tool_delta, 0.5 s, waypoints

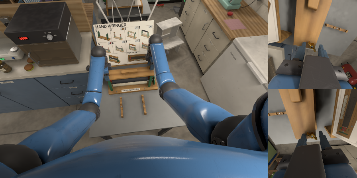R 124 701 572, 0 100 0, -22 0 98, 46. L -187 701 478, 0 100 0, 21 0 -98, 45. Base. Head -7 62. Camera 930, 0 88 47, 100 0 0

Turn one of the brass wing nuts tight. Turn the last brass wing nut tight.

R499499501500500499500 L501500500500500498500
